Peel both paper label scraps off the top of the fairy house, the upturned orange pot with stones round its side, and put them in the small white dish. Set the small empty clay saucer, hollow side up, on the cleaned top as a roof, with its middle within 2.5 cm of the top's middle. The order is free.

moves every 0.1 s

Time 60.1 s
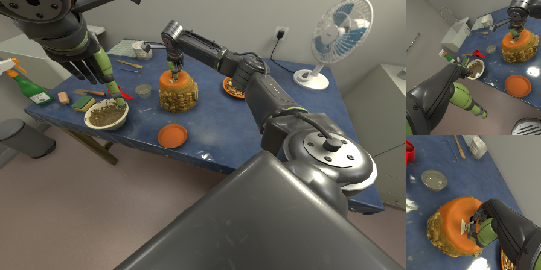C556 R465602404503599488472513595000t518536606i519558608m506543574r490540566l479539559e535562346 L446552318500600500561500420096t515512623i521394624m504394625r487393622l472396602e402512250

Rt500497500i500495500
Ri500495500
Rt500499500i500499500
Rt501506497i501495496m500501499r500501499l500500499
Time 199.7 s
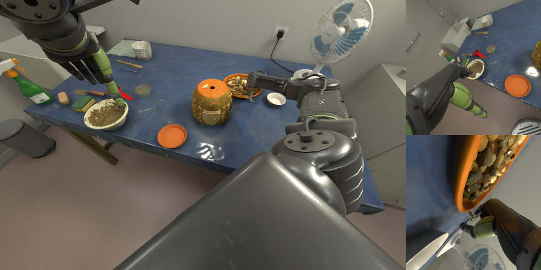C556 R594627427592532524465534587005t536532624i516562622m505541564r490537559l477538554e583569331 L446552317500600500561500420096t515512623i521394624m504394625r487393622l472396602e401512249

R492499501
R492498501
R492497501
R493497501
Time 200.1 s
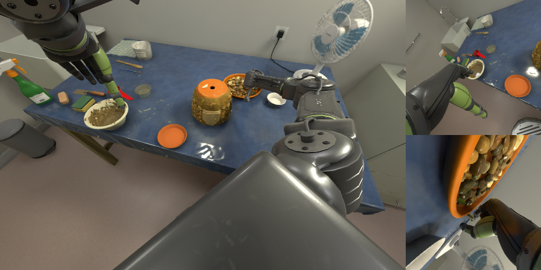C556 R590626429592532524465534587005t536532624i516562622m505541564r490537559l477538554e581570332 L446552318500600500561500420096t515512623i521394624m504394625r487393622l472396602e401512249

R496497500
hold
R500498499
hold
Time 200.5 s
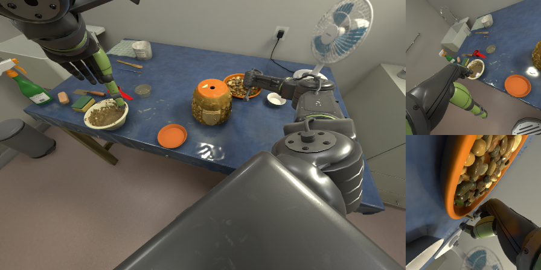C556 R590626429592532524465534587005t536532624i516562622m505541564r490537559l477538554e581570332 L446552318500600500561500420096t515512623i521394624m504394625r487393622l472396602e401512249

hold
hold
hold
hold
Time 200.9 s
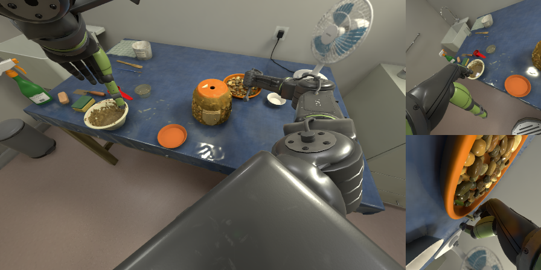C556 R590626429592532524465534587005t536532624i516562622m505541564r490537559l477538554e581570332 L446552318500600500561500420096t515512623i521394624m504394625r487393622l472396602e401512249

hold
hold
hold
hold
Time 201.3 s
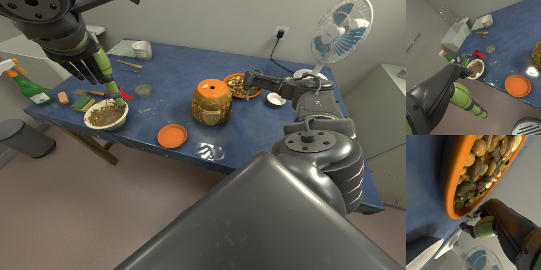C556 R590626429592532524465534587005t536532624i516562622m505541564r490537559l477538554e581570332 L446552318500600500561500420096t515512623i521394624m504394625r487393622l472396602e401512249

hold
hold
hold
hold
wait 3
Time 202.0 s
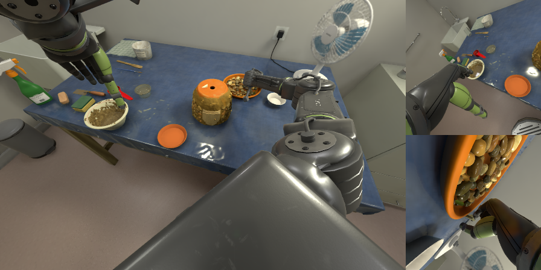C556 R590626429592532524465534587005t536532624i516562622m505541564r490537559l477538554e581570332 L446552318500600500561500420096t515512623i521394624m504394625r487393622l472396602e401512249

hold
hold
hold
hold
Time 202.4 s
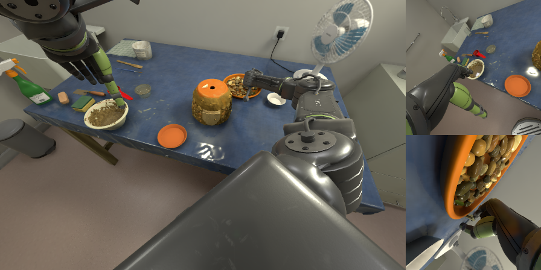C556 R590626429592532524465534587005t536532624i516562622m505541564r490537559l477538554e581570332 L446552318500600500561500420096t515512623i521394624m504394625r487393622l472396602e401512249

hold
hold
hold
hold
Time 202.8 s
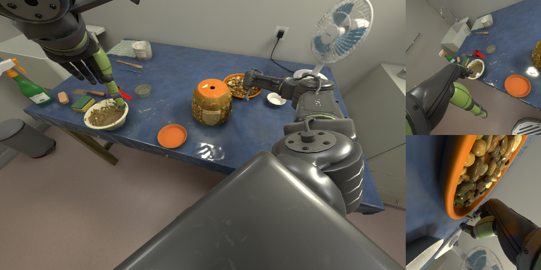C556 R590626429592532524465534587005t536532624i516562622m505541564r490537559l477538554e581570332 L446552318500600500561500420096t515512623i521394624m504394625r487393622l472396602e401512249

hold
hold
hold
hold
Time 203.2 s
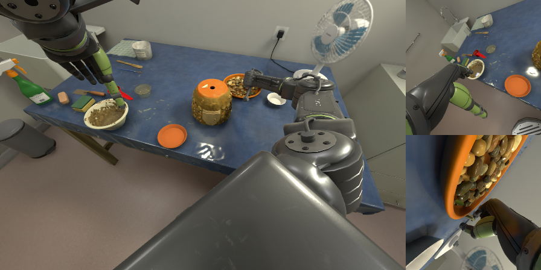C556 R590626429592532524465534587005t536532624i516562622m505541564r490537559l477538554e581570332 L446552318500600500561500420096t515512623i521394624m504394625r487393622l472396602e401512249

hold
hold
R497499499
R494499500
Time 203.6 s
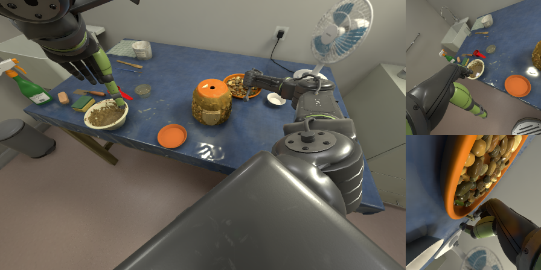C556 R589626429592532524465534587005t536532624i516562622m505541564r490537559l477538554e580570332 L446552318500600500561500420096t515512623i521394624m504394625r487393622l472396602e401512249

R493498501
R494498501
R494498501
R493498500
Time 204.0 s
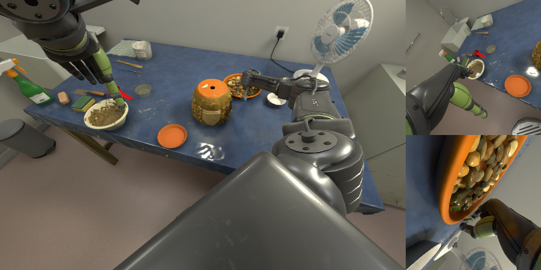C556 R587626430592532524465534587005t536532624i516562622m505541564r490537559l477538554e578571333 L446552318500600500561500420096t515512623i521394624m504394625r487393622l472396602e401512249

hold
hold
R500498499
hold
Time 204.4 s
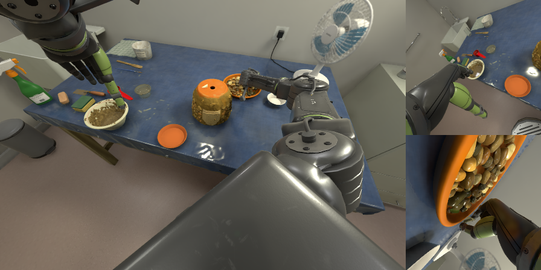C556 R586626430592532524465534587005t536532624i516562622m505541564r490537559l477538554e578572333 L446552318500600500561500420096t515512623i521394624m504394625r487393622l472396602e401512249

hold
hold
hold
hold
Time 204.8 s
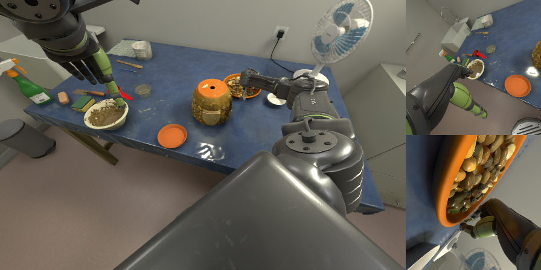C556 R586626430592532524465534587005t536532624i516562622m505541564r490537559l477538554e578572333 L446552318500600500561500420096t515512623i521394624m504394625r487393622l472396602e401512249

hold
hold
hold
hold
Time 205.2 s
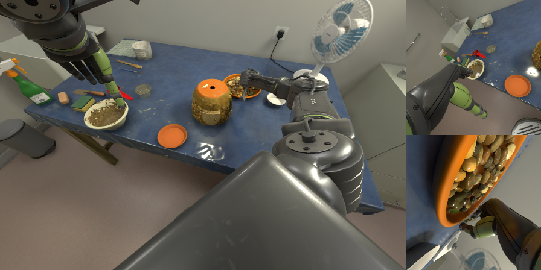C556 R586626430592532524465534587005t536532624i516562622m505541564r490537559l477538554e578572333 L446552318500600500561500420096t515512623i521394624m504394625r487393622l472396602e401512249

hold
hold
hold
hold
hold
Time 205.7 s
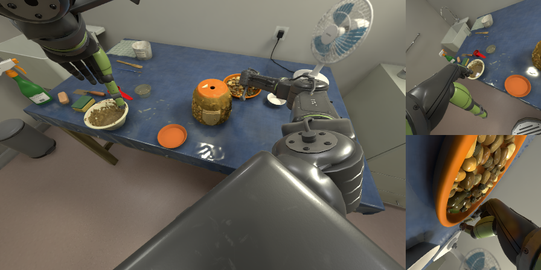C556 R586626430592532524465534587005t536532624i516562622m505541564r490537559l477538554e578572333 L446552318500600500561500420096t515512623i521394624m504394625r487393622l472396602e401512249

hold
hold
hold
hold
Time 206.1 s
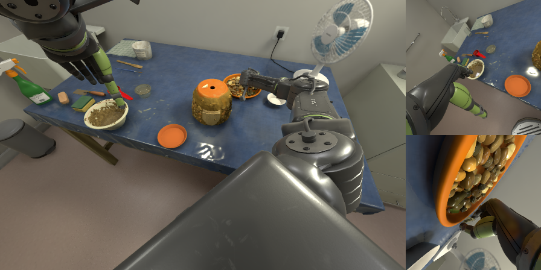C556 R586626430592532524465534587005t536532624i516562622m505541564r490537559l477538554e578572333 L446552318500600500561500420096t515512623i521394624m504394625r487393622l472396602e401512249

hold
hold
hold
hold
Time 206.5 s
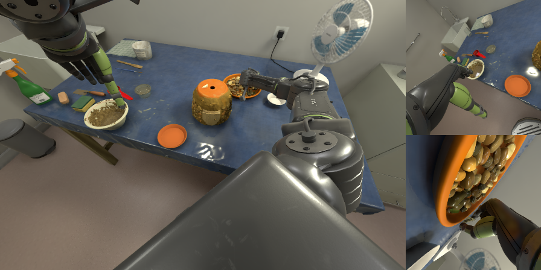C556 R586626430592532524465534587005t536532624i516562622m505541564r490537559l477538554e578572333 L446552318500600500561500420096t515512623i521394624m504394625r487393622l472396602e401512249

hold
hold
hold
hold
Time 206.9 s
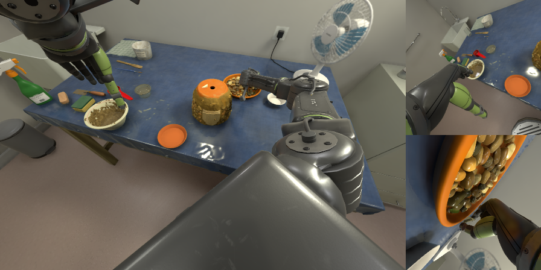C556 R586626430592532524465534587005t536532624i516562622m505541564r490537559l477538554e578572333 L446552318500600500561500420096t515512623i521394624m504394625r487393622l472396602e401512249

hold
hold
hold
hold
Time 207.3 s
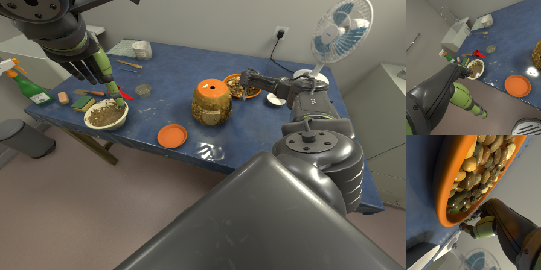C556 R586626430592532524465534587005t536532624i516562622m505541564r490537559l477538554e578572333 L446552318500600500561500420096t515512623i521394624m504394625r487393622l472396602e401512249

R501495500
R503490499500500501500
R507485494499502505500
R510483487498503509500
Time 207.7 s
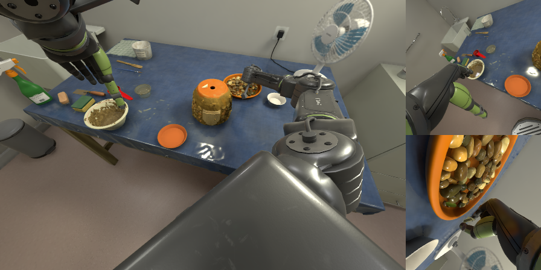C556 R588623429590537522465534587005t536532624i516562622m505541564r490537559l477538554e580570333 L446552317500600500561500420096t515512623i521394624m504394625r487393622l472396602e401512249

R513484479497504512500
R514487472497505515500
R514492469496506516500
R513497468496505516500
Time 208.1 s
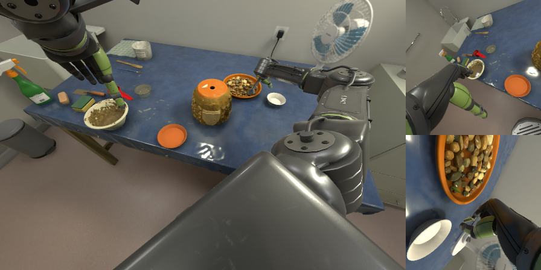C556 R593619417581556514464530588005t536532624i516562622m505541564r490537559l477538554e592560326 L446552317500600500561500420096t515512623i521394624m504394625r487393622l472396602e401512250

R512501468496505516500
R513503468496506516500
R514504469496506516500
R515505471496505516500
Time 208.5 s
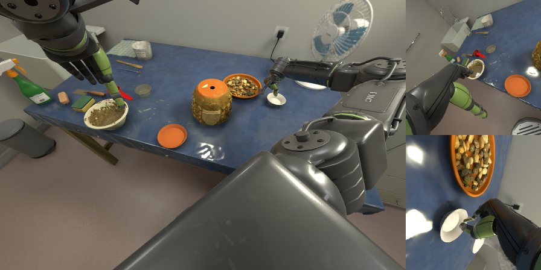C556 R598622404567575504464527589005t536532624i516562622m505541564r490537559l477538554e601550317 L446552318500600500561500420096t515512623i521394624m504394625r487393622l472396602e401512250

R514505477497504512500
R511504484498503508500
R506502491
hold
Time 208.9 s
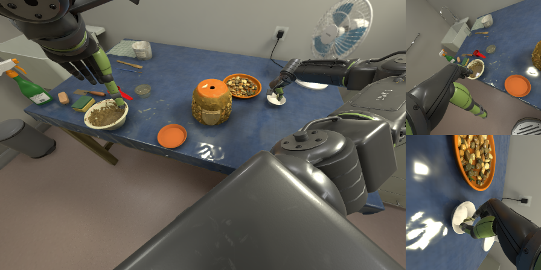C556 R601625398559581500464525590005t536532624i516562622m505541564r490537559l477538554e604544312 L446552318500600500561500420096t515512623i521394624m504394625r487393622l472396602e401512250

hold
R500498499500500500500
hold
Rt498498500i499507499
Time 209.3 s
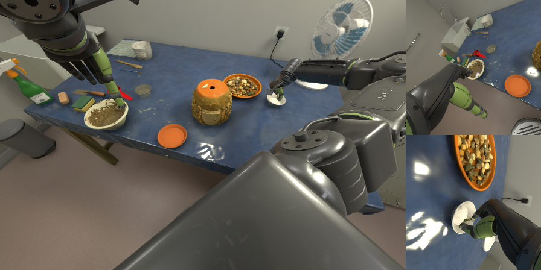C556 R601624398559581500464526590005t536532624i516563622m505541564r490537559l477538554e604544312 L446552318500600500561500420096t515512623i521394624m504394625r487393622l472396602e401512250

hold
Ri499507498
Ri499507498
Ri499508498
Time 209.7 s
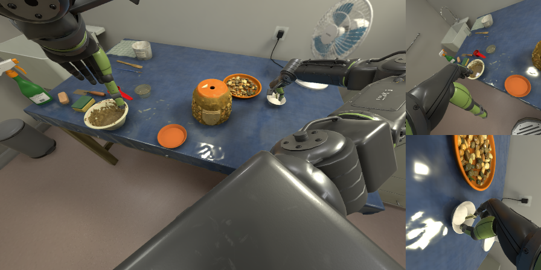C556 R602624398559581500464526590012t534530624i515573620m505541564r490537559l477538554e604544312 L446552318500600500561500420096t515512623i521394624m504394625r487393622l472396602e401512250

Ri499507500
Ri499503502
Ri500494502
Ri501493502
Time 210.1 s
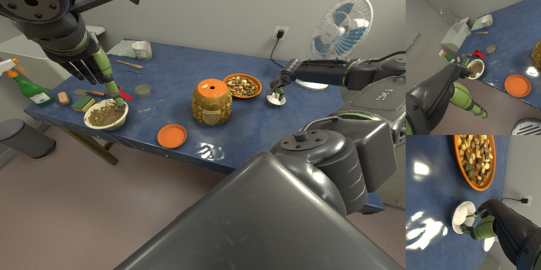C556 R602624398559581500464526590012t534530624i514574621m505541564r490537559l477538554e604544312 L446552318500600500561500420096t515512623i521394624m504394625r487393622l472396602e401512250

Ri501493502
Ri501492500
Ri501493499
Ri500497498
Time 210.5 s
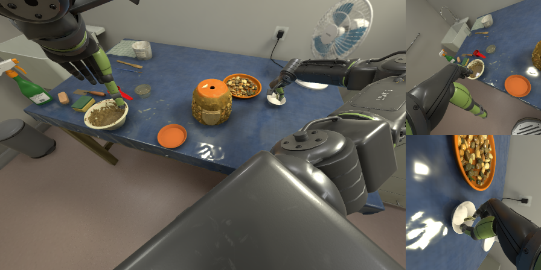C556 R602624398559581500464526590008t534530624i516565622m505541564r490537559l477538554e604544312 L446552318500600500561500420096t515512623i521394624m504394625r487393622l472396602e401512250

Ri499506498
hold
Ri499508498
Ri499509500
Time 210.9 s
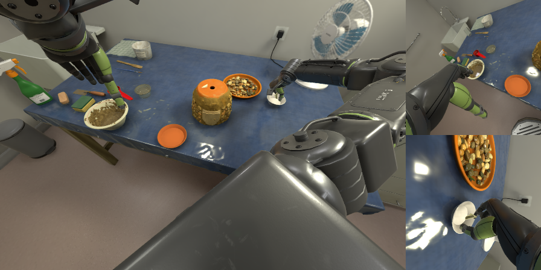C556 R602624398559581500464526590012t534530624i515573619m505541564r490537559l477538554e604544312 L446552318500600500561500420096t515512623i521394624m504394625r487393622l472396602e401512250

Ri499507501
Ri500501502
Rt498515498i500498502
Rt498519496i501493502
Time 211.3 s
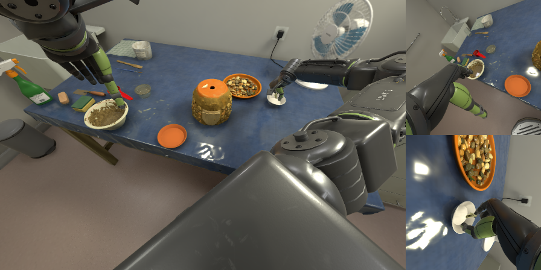C556 R601624398559581500464526590006t533538623i514576622m505541564r490537559l477538554e604544312 L446552318500600500561500420096t515512623i521394624m504394625r487393622l472396602e401512250

Ri501492501
Ri501489499
Ri501490497
Ri501496497
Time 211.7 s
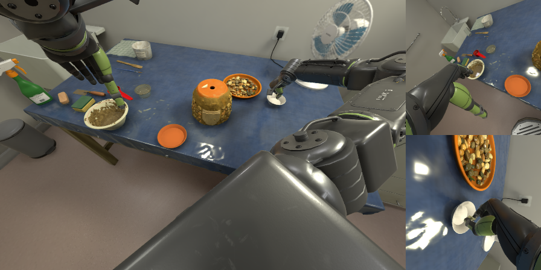C556 R602624398559581500464526590000t532549620i516563620m505541564r490537559l477538554e604544312 L446552318500600500561500420096t515512623i521394624m504394625r487393622l472396602e401512250

Ri500504498
Ri499509499
Ri498511501
Ri498514502
